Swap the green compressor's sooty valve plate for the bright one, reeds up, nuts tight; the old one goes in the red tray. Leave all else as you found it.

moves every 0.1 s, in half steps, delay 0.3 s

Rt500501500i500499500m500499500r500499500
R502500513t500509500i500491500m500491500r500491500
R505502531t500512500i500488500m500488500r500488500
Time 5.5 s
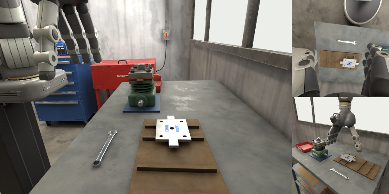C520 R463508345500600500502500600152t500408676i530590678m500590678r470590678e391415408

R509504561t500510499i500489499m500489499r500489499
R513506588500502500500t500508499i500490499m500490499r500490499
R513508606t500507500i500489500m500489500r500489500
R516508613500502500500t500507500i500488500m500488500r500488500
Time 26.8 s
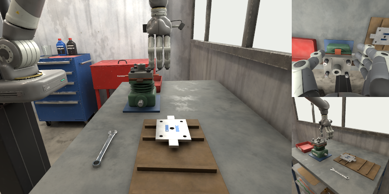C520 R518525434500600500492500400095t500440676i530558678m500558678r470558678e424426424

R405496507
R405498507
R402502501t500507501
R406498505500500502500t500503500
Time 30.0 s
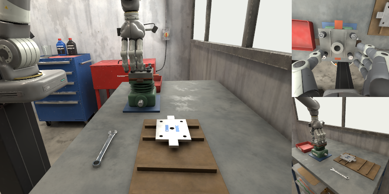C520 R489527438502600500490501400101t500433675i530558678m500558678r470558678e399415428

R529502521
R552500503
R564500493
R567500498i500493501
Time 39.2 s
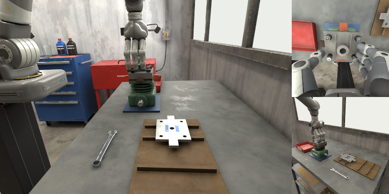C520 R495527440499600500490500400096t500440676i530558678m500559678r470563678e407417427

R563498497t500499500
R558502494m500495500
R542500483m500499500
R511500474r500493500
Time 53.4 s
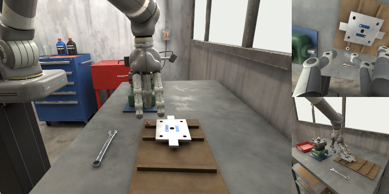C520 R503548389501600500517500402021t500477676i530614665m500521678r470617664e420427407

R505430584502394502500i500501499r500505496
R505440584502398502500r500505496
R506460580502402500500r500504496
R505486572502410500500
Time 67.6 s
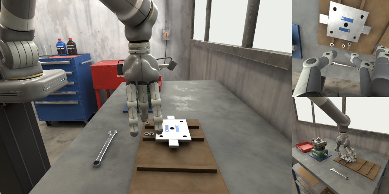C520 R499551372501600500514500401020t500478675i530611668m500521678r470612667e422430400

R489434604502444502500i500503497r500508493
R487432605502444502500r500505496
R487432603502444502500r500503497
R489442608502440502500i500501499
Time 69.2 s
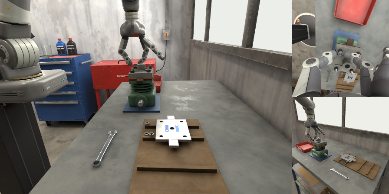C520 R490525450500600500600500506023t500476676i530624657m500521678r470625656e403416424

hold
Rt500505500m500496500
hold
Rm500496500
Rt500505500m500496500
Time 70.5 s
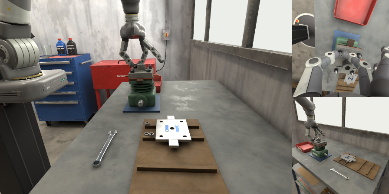C520 R490527450500600500600500506008t500483675i530620660m500515677r470620661e404416424

R500498498500460500500i500492505m500484493r500492505
R500498498500456500500i500492505r500492505
R500496500500466500500i500492505r500492505
R500494500i500492504r500492504
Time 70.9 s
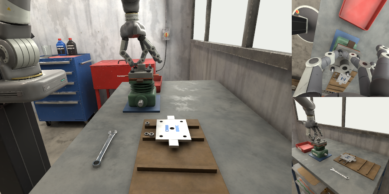C520 R490526450500600500596500528008t500484675i530609668m500514677r470609669e404416424

R500490500i500492504r500493503
R500488500500500500500i500494503r500495502
R499482494500502500500
R501476484500508500500
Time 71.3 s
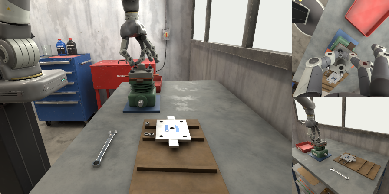C520 R490525450500600500589500546008t500484675i530599674m500514677r470599674e404416423

R504478458500522500500
R506486422500540500500
R507494396500552500500
R506500385500558502500
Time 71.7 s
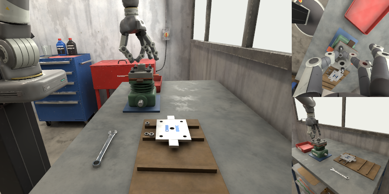C520 R490521448500600500591500542008t500484675i530595676m500514677r470596675e402416424

R506512385500558502500
R508528390500556500500
R507538392498556500500
R507542396498554500500
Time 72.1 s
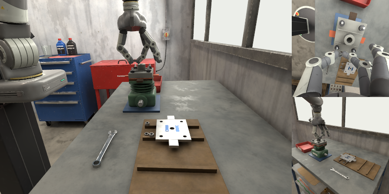C520 R492520425500600500600500502008t500484675i530595676m500514677r470596676e400415421

R509546396498552500500e526516458
R507546396498552500500
R505546393500554498500
R507546396500554498500
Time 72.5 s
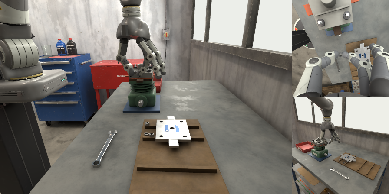C520 R493527403500600500593501465008t500484675i530595676m500514677r470596676e404418415

R507546396498554500500
R509546394498552500500
R507546396498552500500
R507546396498554498500
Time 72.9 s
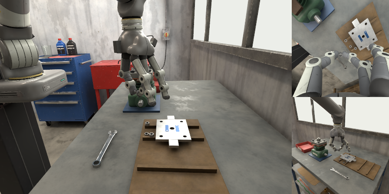C520 R495539377500600501567501426008t500484675i530595676m500514677r470596676e411423405

R507546396498554498500
R507546394498554500500e532550449
R508544402498550500500
R505544416498542498500
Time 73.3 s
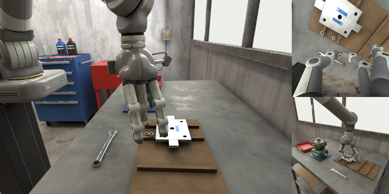C520 R497550353500600501531501405008t500484675i530595676m500514677r470596676e420431395

R504540442498530498500
R503534474
R501526494498502500500
R500522502
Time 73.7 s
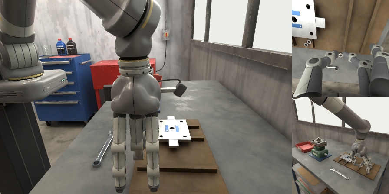C520 R498560332500600501495501400008t500484675i530595676m500514677r470596676e427443384

R502516502
hold
R500500500
hold
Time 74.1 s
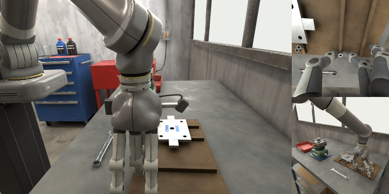C520 R498566331500600500492500400008t500484675i530595676m500514677r470596676e430447382

hold
Rt500505498m500492497
Rt500499500m500499500
Rt500498500m500501500
R500496500t500497500m500502500
R500482500t500497500m500504500
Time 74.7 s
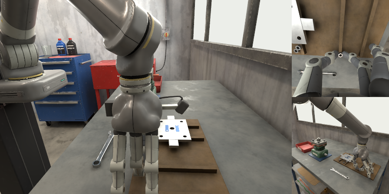C520 R498566331500600500492500400008t500484675i530595676m500515677r470596676e430447382

R500468502t500492500i500509496m500508500r500508496
R499458518500494500500t500491500i500517491m500509500r500516491
R499454540500484500500i500517490m500507500r500517490
R501452571500470500500i500515490r500515490
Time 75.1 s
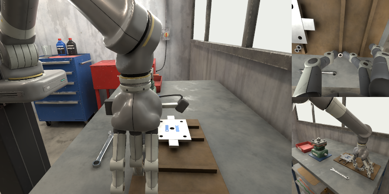C520 R498565331500600500492500400014t500480675i530595676m500517678r470596676e430446382

R501452598500460500500i500514490r500512492
R501452610500454500500i500510492m500501500r500509493
R500452612502454502500i500506494r500506495
R501452610502454502500t500499500i500503497e468462541
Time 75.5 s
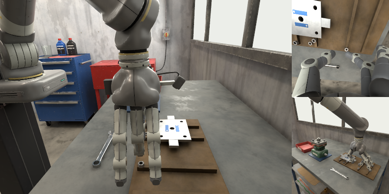C520 R498555339500600500505500400031t500472675i530613666m500526678r470614665e425439388

R501452610502454502500i500502498r500503497
R501452610502454502500
R502452612502454500500
R501452610502454500500r500503497
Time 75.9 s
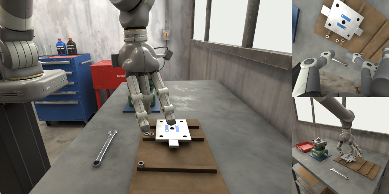C520 R498544364501600499540499408032t500471675i530623658m500527678r470620661e418428399

R499452609502456502500r500503497
R501452610500456502500r500506494
R501454610502454500500
R500458612502454500500
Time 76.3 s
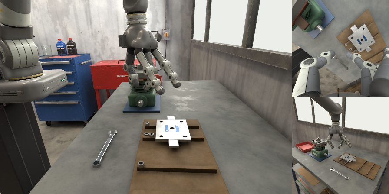C520 R498533389501600500570499428033t500471676i530624657m500527678r470618662e411421409

R502466612500454502500
R503482610500454502500
R502496602502458500500
R499502575502468500500
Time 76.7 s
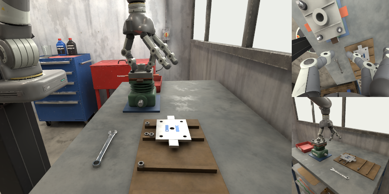C520 R498523414501600500590499457033t500471676i530624657m500527678r470619662e406418417

R500504547502480500500e508504499
R500504522502490500500e505502495
hold
R500500500
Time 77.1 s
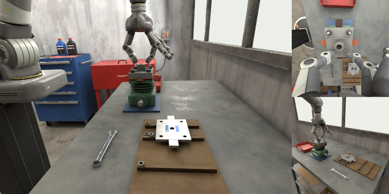C520 R498521436500600499599500488033t500471676i530624657m500527678r470619662e406417422

hold
Rr500505496
Rt500491504i500496504m500509503r500501500
Rt500472507i500485512m500530506r500492506
Rt500450503i500474517m500544503r500479513
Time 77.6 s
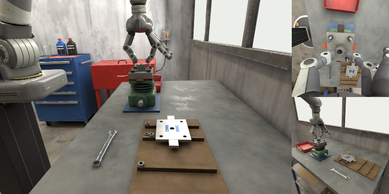C520 R498521439500600500600500492033t500471676i530624657m500527678r470619662e407418421

Rt500447497i500475516m500550497r500477514
Rt500464495i500481510m500535494r500480510
Rm500520495
Rt500490496m500507498
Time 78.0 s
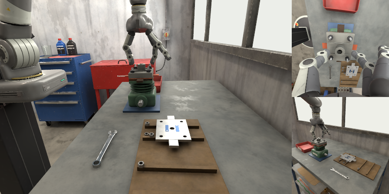C520 R498521439500600500600500492085t500446682i530610668m500555684r470611668e407418421

Rr500498501
Rt500500498i500495500m500496500r500495501
R500510500t500510499i500487500m500488500r500487500
R500522500t500511500m500489500r500488500
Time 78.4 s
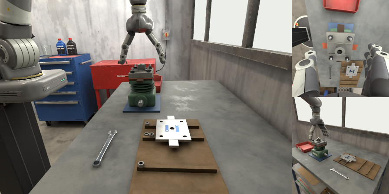C520 R498521439500600500600500492152t500411678i530592678m500590678r470592677e407418421

R500528500t500510499i500490499m500490499r500490499
R500530500t500508500i500489500m500490500r500489500
R500530500t500507500i500490500m500490500r500490500
R500530500t500506500i500495500m500496500r500495500
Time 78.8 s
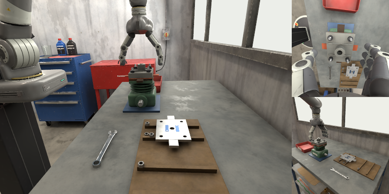C520 R498523439500600500600500492139t500417676i530580679m500579679r470579678e408418421

R500526500t500507500i500497500m500497500r500497500
R498522500t500502501i500496500m500497500r500496500
R500512500t500499500i500499500m500498500r500499500
Rt500500499i500499500r500499500
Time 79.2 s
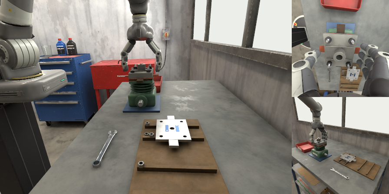C520 R498530439500600500600500492120t500426676i530569678m500569678r470569678e411419420

Rt500511500i500495500m500495500r500495500
Rt500503499i500501500m500500499r500501500
Rt500503500i500497500m500497500r500497500
Rt500508500i500489500m500490500r500489500
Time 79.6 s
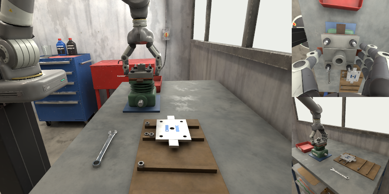C520 R498533439500600500600500492116t500428677i530567678m500567678r470566678e412420420

Rt500510500m500488500
Rt500510500i500489500m500489500r500489500
Rt500502500i500501500m500501500r500501500
Rt500512500i500495500m500496500r500496500
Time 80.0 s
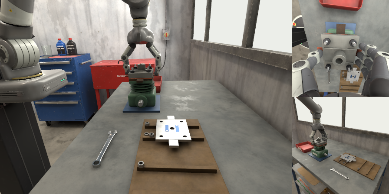C520 R498533439500600500600500492105t500434676i530561678m500562678r470561678e412420420

Rt500523499i500490500m500491500r500490500
Rt500525499i500488500m500489500r500488500
Rt500529497i500483499m500484499r500483499
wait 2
R502498498
R504494499
R502492500
R495490503
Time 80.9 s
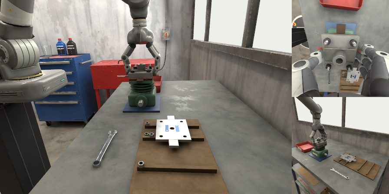C520 R498533439500600500600500492094t500438676i530556678m500556678r470555678e412420420

R496488499
R497486495
R501486496
R502484500
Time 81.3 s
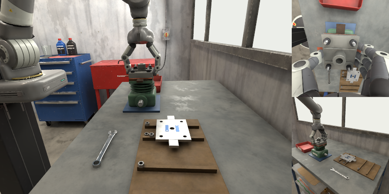C520 R498533439500600500600500492094t500438676i530556678m500555678r470555678e412420420

R502480502
R500476502
R498470500
R498470500
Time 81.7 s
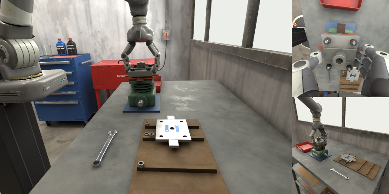C520 R498531438500600500600500492094t500438676i530556678m500555678r470555678e411419420

R500472500
R500476500
R500476500
R500474500
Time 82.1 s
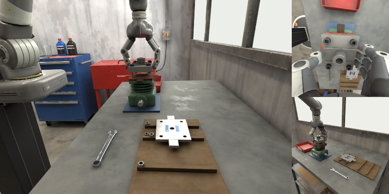C520 R498526439500600500600500492094t500438676i530556678m500555678r470555678e409418421

R506470499
R516472501
R540482503
R562492507
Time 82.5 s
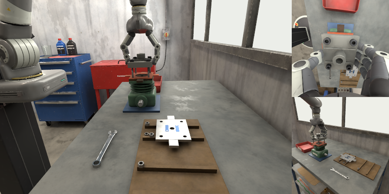C520 R498521439500600500600500492094t500438676i530556678m500555678r470555678e407418422

R580498508
R586498507
R588504508
R586514507e578556496
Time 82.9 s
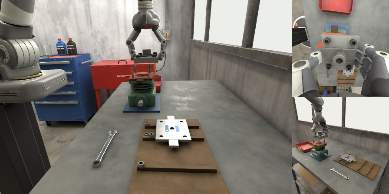C520 R507518439500600500600500492094t500438676i530556678m500555678r470555678e414421421

R578530508
R570546507
R558560506
R546570504
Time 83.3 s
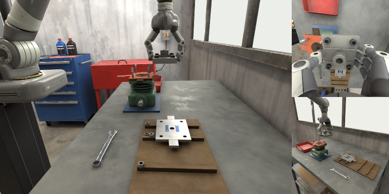C520 R527520441499600500600501492094t500438676i530556678m500555678r470555678e432432420

R536576502
R530578503
R528580503
R526578501
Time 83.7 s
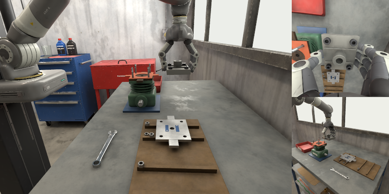C520 R540534443499600500600501492094t500438676i530556678m500555678r470555678e446446421

R522568502
R520556502
R512542502
R506528499
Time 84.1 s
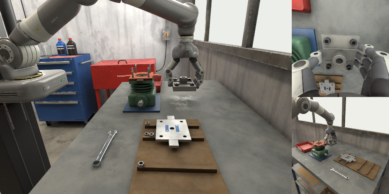C520 R547554443499600500600501492094t500438676i530556678m500555678r470555678e455457422

R500516500
R498510500
R498508500
R500506500
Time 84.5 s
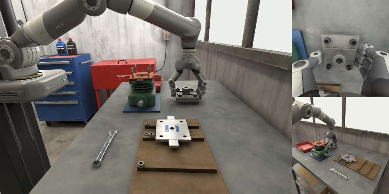C520 R550565444499600500600501492094t500438676i530556678m500555678r470555678e459464423

hold
R498496500
R498496500
hold
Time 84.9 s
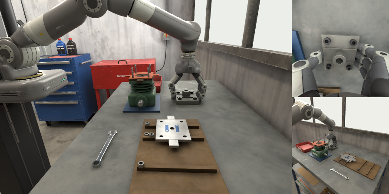C520 R550568443500600500600500492094t500438676i530556678m500555678r470555678e459466423

R500500500t500522499i500488499m500489499r500488499
Rt500507500i500496500m500496500r500496500
Rt500499500i500501500m500501500r500501500
Rt500498500i500502500m500502500r500502500
R498498500t500497500i500503500m500503500r500503500
R498484500t500497500i500504500m500504500r500504500e497494493
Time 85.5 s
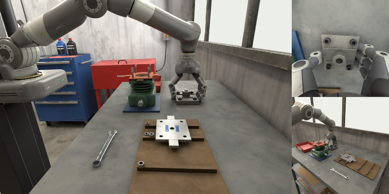C520 R550568444500600500600500492095t500437676i530556678m500556678r470556678e459466423

R500466500t500490500i500512500m500512500r500512500e493488495
R500454500t500484500i500519500m500520500r500520500e490482500
R498452500t500478500i500522500m500522500r500522500e489482502
R498448500t500481500i500519500m500519500r500519500e489480502
R496442499
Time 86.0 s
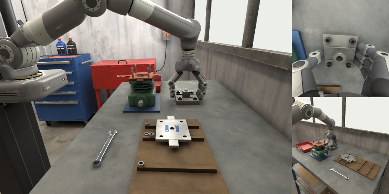C520 R550565444500600500600500492107t500432676i530562678m500562678r470562678e459464422

R488420498i500506500m500506500r500506500
R476400498500502500500t500497500
R464384496t500499500
R454386494500502502500
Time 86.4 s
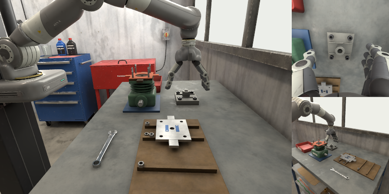C520 R550553444500600500600500492152t500410676i530588678m500588678r470588678e456459423

R436406493500504502500
R413432488500504502500
R393462485500504502500e408422481
R385488485500506502500
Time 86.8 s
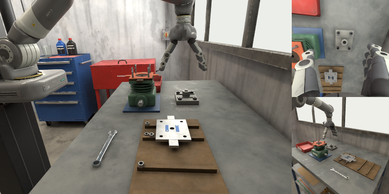C520 R542529443501600500600499491152t500408676i530590678m500590678r470590678e446445423

R381502485500506502500
R380504487500506502500
R401512488
R430522492502502502500
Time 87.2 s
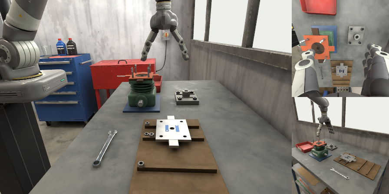C520 R520519439501600500599499487152t500408676i530590678m500590678r470590678e425427420

R466536496501502504500
R490546498
R500550500
R500548500
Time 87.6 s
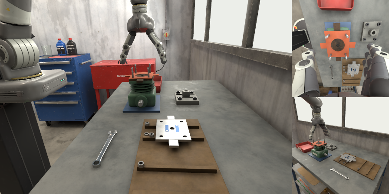C520 R499522437501600500599499484152t500408676i530590678m500590678r470590678e407418422

R500542500
R500536500
R500522500
hold
